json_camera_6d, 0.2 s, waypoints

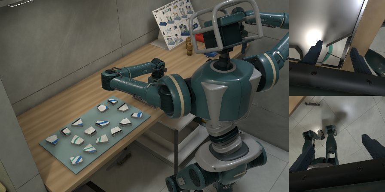R 460 -218 1550, 6 80 59, 93 -26 27, 110. L 80 7 1680, 5 81 59, 75 36 -56, 65. Base. Camera 1033, -6 -80 -59
{"right": {"position": [0.460, -0.218, 1.550], "rotation": [-0.371, -0.532, 0.761, 0.927, -0.264, 0.267], "gripper": 0.110}, "left": {"position": [0.080, 0.007, 1.680], "rotation": [0.663, -0.471, 0.583, 0.747, 0.358, -0.560], "gripper": 0.065}, "base": [0.000, 0.000, 0.000]}

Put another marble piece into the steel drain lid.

{"right": {"position": [0.459, -0.218, 1.550], "rotation": [-0.371, -0.532, 0.761, 0.927, -0.264, 0.267], "gripper": 0.110}, "left": {"position": [0.075, -0.001, 1.668], "rotation": [0.698, -0.453, 0.555, 0.714, 0.381, -0.587], "gripper": 0.065}, "base": [0.000, 0.000, 0.000]}
